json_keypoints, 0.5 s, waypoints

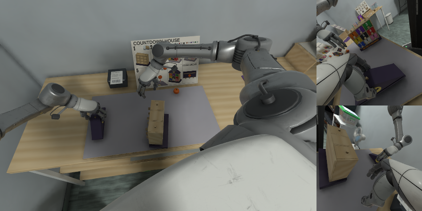R 575 -285 142, -1 -1 -100, -3 100 0, 60, tips 12 13 134, 26 89 135, 7 89 135, -11 43 71. L 618 20 78, 0 0 -100, 44 90 0, 46, tips 13 -18 134, 25 -80 135, 7 -80 135, -11 -43 67. Base. Head -33 55. Camera 118 -41 758, 47 -31 -82, -55 -84 0
{"right": {"points": [576.0, -284.7, 261.9, 576.7, -325.2, 142.1, 573.9, -245.3, 141.7], "thumb": [12.4, 12.6, 134.0], "index": [25.9, 88.9, 135.4], "middle": [7.2, 88.7, 135.5], "ring": [-10.6, 43.3, 71.0]}, "left": {"points": [617.7, 19.9, 197.6, 632.2, 49.8, 77.7, 603.5, -9.5, 77.5], "thumb": [13.3, -18.3, 133.9], "index": [25.3, -80.4, 135.4], "middle": [6.9, -80.4, 135.3], "ring": [-10.6, -43.4, 66.7]}, "base": [0.0, 0.0, 0.000], "head": [-0.582, 0.962]}

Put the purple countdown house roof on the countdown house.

{"right": {"points": [575.6, -284.6, 262.1, 576.4, -325.4, 142.4, 573.6, -245.4, 141.9], "index": [25.9, 88.7, 135.4], "middle": [7.2, 89.3, 135.5], "ring": [-10.6, 43.2, 71.1]}, "left": {"points": [559.9, -48.8, 268.8, 572.3, -26.3, 148.8, 547.5, -71.0, 148.8], "thumb": [16.3, -54.1, 123.8], "index": [23.3, -61.5, 131.3], "middle": [6.5, -62.6, 129.2], "ring": [-10.6, -44.5, 61.9]}}
